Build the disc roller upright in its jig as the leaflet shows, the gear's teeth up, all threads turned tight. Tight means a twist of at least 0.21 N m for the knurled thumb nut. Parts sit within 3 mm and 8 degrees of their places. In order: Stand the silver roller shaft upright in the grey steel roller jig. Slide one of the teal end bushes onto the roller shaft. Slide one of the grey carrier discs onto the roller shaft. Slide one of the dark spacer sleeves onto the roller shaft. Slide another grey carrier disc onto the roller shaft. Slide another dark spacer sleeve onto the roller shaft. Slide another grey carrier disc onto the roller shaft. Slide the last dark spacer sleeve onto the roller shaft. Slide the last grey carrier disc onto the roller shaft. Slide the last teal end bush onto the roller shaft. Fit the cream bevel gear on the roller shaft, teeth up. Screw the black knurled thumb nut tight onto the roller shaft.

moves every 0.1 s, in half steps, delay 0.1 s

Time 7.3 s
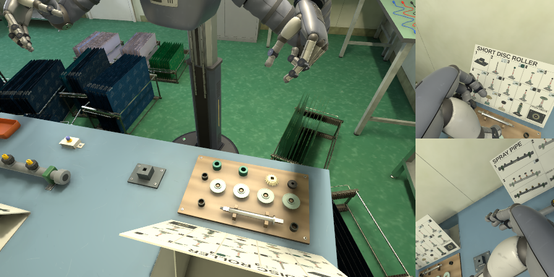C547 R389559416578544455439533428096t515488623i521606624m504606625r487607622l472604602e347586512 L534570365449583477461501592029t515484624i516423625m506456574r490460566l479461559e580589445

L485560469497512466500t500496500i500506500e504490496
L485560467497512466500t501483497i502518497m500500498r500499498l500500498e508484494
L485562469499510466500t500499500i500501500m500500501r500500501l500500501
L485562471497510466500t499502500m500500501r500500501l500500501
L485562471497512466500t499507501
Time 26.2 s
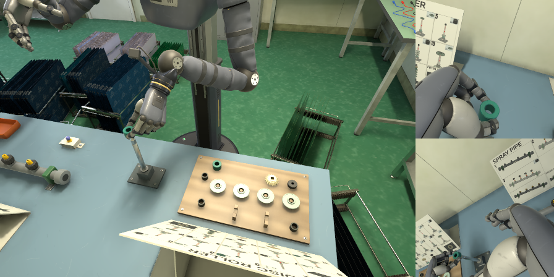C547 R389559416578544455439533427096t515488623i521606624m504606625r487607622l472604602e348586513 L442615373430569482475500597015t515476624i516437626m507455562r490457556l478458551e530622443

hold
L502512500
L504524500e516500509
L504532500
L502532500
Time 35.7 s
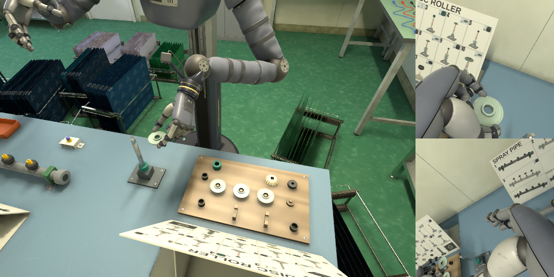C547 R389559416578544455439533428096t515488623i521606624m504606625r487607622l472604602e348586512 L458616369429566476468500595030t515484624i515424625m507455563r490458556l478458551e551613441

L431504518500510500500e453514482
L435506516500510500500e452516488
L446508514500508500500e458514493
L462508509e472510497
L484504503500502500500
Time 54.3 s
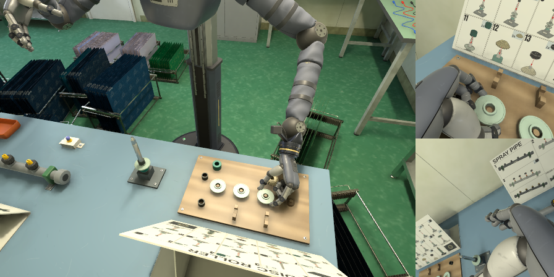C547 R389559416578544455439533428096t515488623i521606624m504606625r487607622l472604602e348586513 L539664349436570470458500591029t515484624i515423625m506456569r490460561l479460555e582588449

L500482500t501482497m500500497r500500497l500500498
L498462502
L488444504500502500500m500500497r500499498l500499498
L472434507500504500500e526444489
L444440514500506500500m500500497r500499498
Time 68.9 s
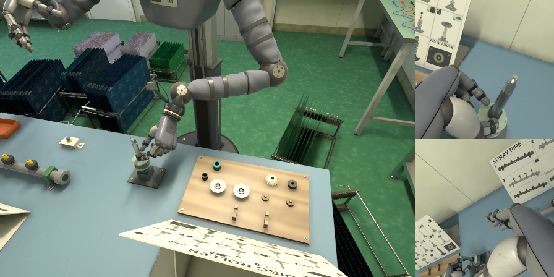C547 R389559416578544455439533427096t515488623i521606624m504606625r487607622l472604602e348586513 L451638375429566475467500594023t515481625i515430625m507455565r490458558l478460552e555607433

L588500495500484500500t500520500i500478500m500501507r500501506l500501503e562462514
L595512483500482500500t500511500m499500506l500500502e559462518
L595520477502480500500r500501505l501500502e553464520
L595522475500480500500m500500503r500500502e547464518
L597522473500480500500r500500502l500500502e543464517
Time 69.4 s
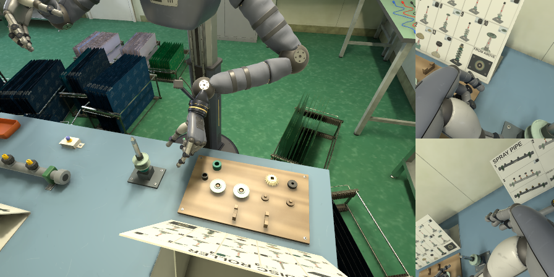C547 R389559416578544455439533427096t515488623i521606624m504606625r487607622l472604602e348586513 L474641371434566465453499588051t515498625i515408625m506456573r490460565l479461557e570597437

L597522475500480500500l500500502e540464515
L597522475500480498500e536464513
L595524473500480498500l500500502e527476523
L593524475500480500500e519498545
L591526479500480500500e510520562
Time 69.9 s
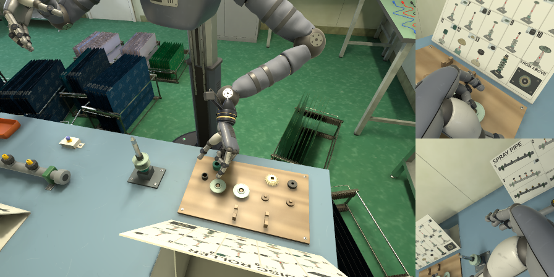C547 R389559416578544455439533427096t515488623i521606624m504606625r487607622l472604602e348585513 L501647363442567454438500578051t515498625i515408625m507457574r490459566l478461559e579590444

L585528481500480498500e500528562
L577530484500482498500e492530558
L562528488500486500500e493522542
L548524492500488500500
L528514495
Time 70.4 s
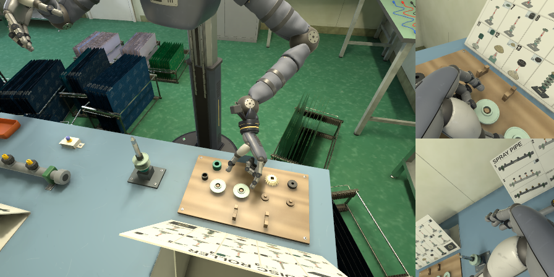C547 R389559416578544455439533427096t515488623i521606624m504606625r487607622l472604602e348586513 L522655359449567446426499568051t515498625i515408625m507457574r490459566l478461560e579595457

hold
hold
hold
hold
L490510492t500498500i500504500
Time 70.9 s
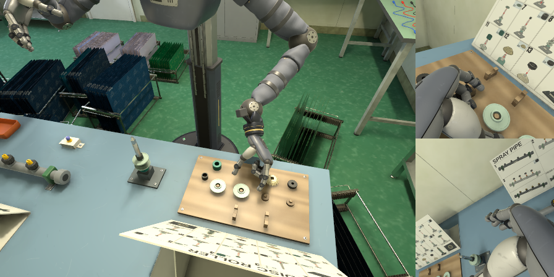C547 R389559416578544455439533428096t515488623i521606624m504606625r487607622l472604602e348586513 L524656358451567445425500566051t515498625i515408625m507457574r490459566l478461560e579596457

L485522483t500497500i500505500
L485526481i500505500
L488524486t500497500i500505500
L490522492t500497500i500505500
L494520496i500505500
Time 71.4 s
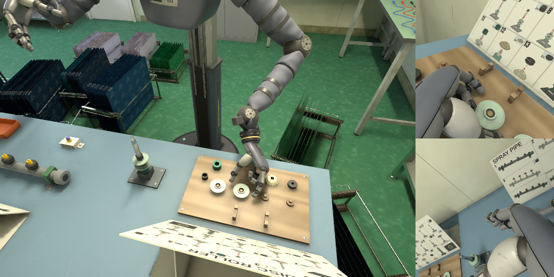C547 R389559416578544455439533428096t515488623i521606624m504606625r487607622l472604602e348585513 L521662354451567445425500566044t515495625i515415625m507457574r490459566l478461560e573602455

L498512498t500497500i500505500
Li500505500
Lt500497500i500505500
Lt500497500i500505500
Li500505500
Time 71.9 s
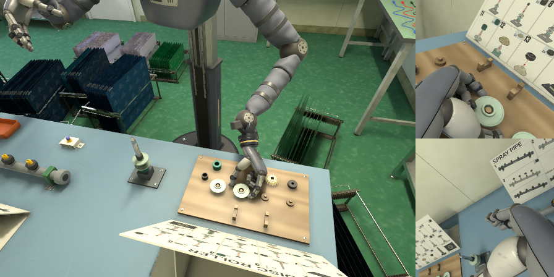C547 R389559416578544455439533428096t515488623i521606624m504606625r487607622l472604602e348586513 L521664354451567445425500566037t515491625i515422625m507457574r490459566l478461560e572603455

Lt500497500i500505500
Lt500497500i500502500
L502500500t500495499i501506499m500500499l501500499
Lt501489499i502512498m500500497r500500497l501500497
Lt501483498i502517496
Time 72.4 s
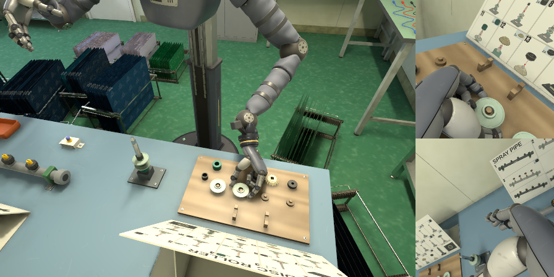C547 R389559416578544455439533428096t515488623i521606624m504606625r487607622l472604602e348586513 L521664354451567445425500566032t515489624i515426625m507457573r490459565l479461559e572603455

Lm500500497r500500497l501500497
Lt501481498i502518496m500500497r500500497l501500497
L500490500m500500497r500500497e508490492
L500474500500502500500m500500497r500500497l500500498
L496454502500504500500m500500497r500500497l500500498
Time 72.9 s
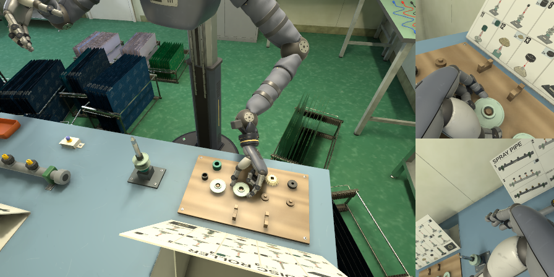C547 R389559416578544455439533428096t515488623i521606624m504606625r487607622l472604602e348586513 L521661354450567445425500567031t515488624i516427625m507456568r490460560l479461555e574601454

L488438502500510500500
L470434505500514498500m500500497r500499497l500499498e529458477
L442438512500516500500e515470472
L421446519500518500500e503486472
L415446519500518500500i501517496m500499498r499499499l500499499e495494470
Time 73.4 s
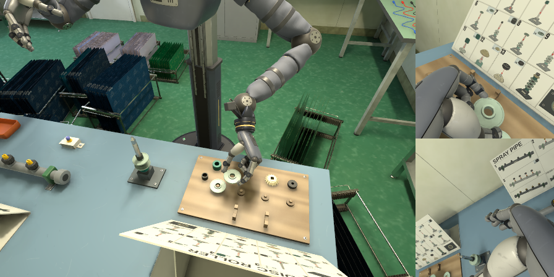C547 R389559416578544455439533427096t515488623i521606624m504606625r487607622l472604602e348586513 L509645357444567451434500575031t515488624i516428625m507456564r491459557l479460552e579593449

L415446519500518500500e491498468
L415444519500518500500e485500465
L415446519500518500500t502481497r500498499l500499499e481506465
L415446519500520502500e475510465
L415446519500520502500e471514465
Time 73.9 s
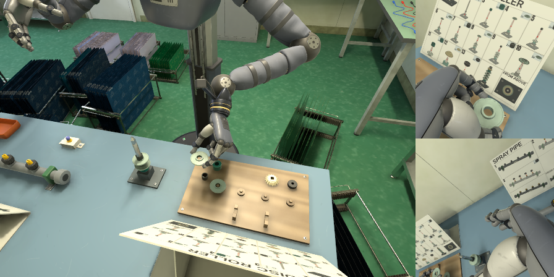C547 R389559416578544455439533428096t515488623i521606624m504606625r487607622l472604602e348586513 L483628363436567463450500586031t516488624i515427625m507455563r490457556l478458550e574594439

L415446519500518500500e463518463
L415448519500518500500e457520461
L417454517500518500500
L421466517500516500500
L427478518500514500500
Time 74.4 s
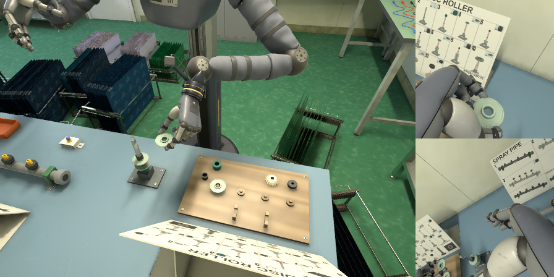C547 R389559416578544455439533428096t515488623i521606624m504606625r487607622l472604602e348586512 L460617369431567473464500593031t516488624i515427625m507455563r490457556l478458550e561601430

L431488516500514500500
L431498516500514502500e451520480
L435504516500512502500e454518485
L446508512500510500500t500482498i502518496
L462508509502508500500
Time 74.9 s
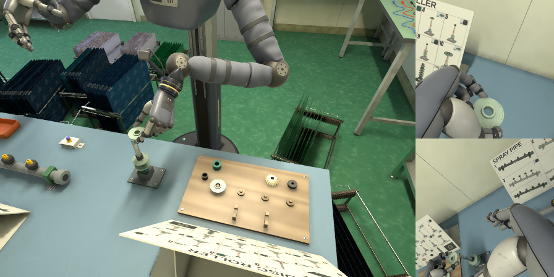C547 R389559416578544455439533428096t515488623i521606624m504606625r487607622l472604602e347586512 L444617373429567480474500597031t516488624i515427625m507455563r490457556l478458550e548607425

hold
L498500502
hold
hold
L498512498
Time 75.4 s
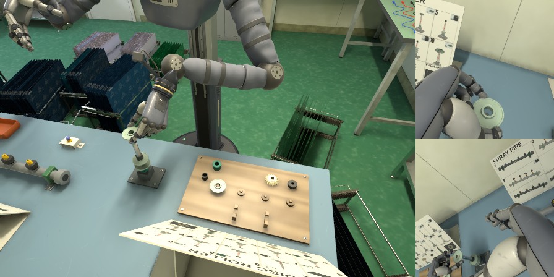C547 R389559416578544455439533427096t515488623i521606624m504606625r487607622l472604602e347586512 L442617373428567482475499597032t516488624i514427625m507455563r490457556l478458550e546607425

L496524496
L498530498
L500534498
L500538500
L500540500e502506512
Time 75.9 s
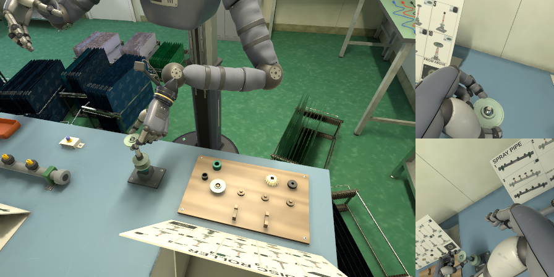C547 R389559416578544455439533428096t515488623i521606624m504606625r487607622l472604602e348586512 L441626373428567482476499597032t516488624i514427625m507455563r490457556l478458550e546610428

L500550500e501508516
L500560500e499512520
L500552502e499510518
L502536502e500508512
L502518500e498504506
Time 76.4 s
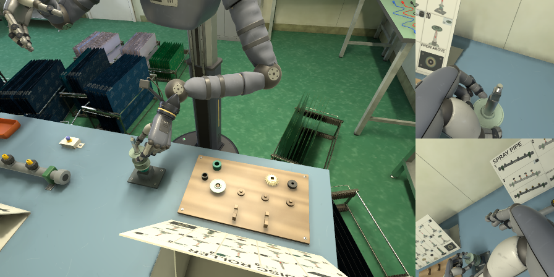C547 R389559416578544455439533427096t515488623i521606624m504606625r487607622l472604602e348586513 L441639373428567482476499597032t515488624i514427625m507455563r490457556l478458550e546612432

Le498502502
L500500500
Lt499482498i503518496
Lt499486499i502514498
L500500500500498500500t500495500i501505500
Lt501501500i499499500
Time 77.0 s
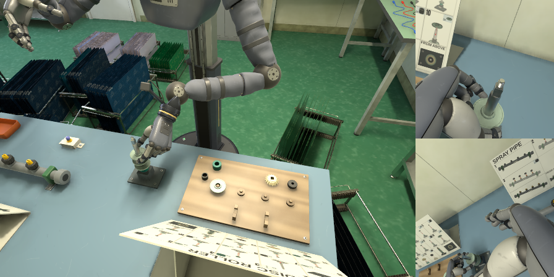C547 R389559416578544455439533428096t515488623i521606624m504606625r487607622l472604602e348586513 L441639373428567482475499597032t514488624i515427625m507455563r490457556l478458550e546612433

Lt501502500i499498500
L504500500t501503500i500497500
L524490505500502496500t500504500i500496500
L546480509500504494500t500506500i501489500m500501505r500502504l501502502
L564480512500508494500t500503500m500502507r500501503l501502505
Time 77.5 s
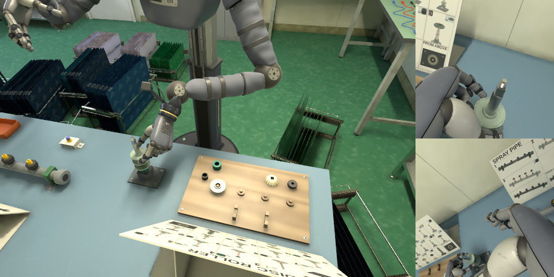C547 R388559416578544455439533428096t515488623i521606624m504606625r487607622l472604602e348586513 L447637374430569483476500597040t515494624i514421626m507456564r490457556l478459551e551610433

L576490508500510492500t500499500i501494500m500501509r500502507e578442493
L582508497500510492500r500501504l500501506e578432491
L582526487502510490500m500499504r500500504
L583538481502512490500r500500502l500500504
L583542479500512490500r500500502
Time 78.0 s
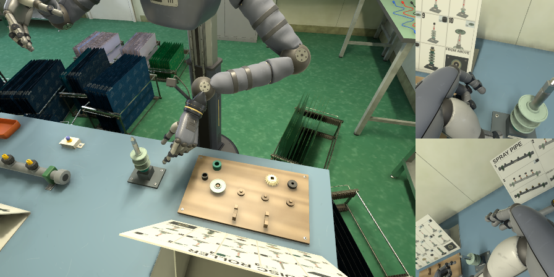C547 R389559416578544455439533427096t515488623i521606624m504606625r487607622l472604602e348586512 L466640373434574489484501599042t515493624i515415626m507457573r490459563l478461558e571593432

L583542481500510490500
L581540483502510490500r500501501
L576540486502510490500r500501501
L568536488500510492500r500501501
L556530492500508494500
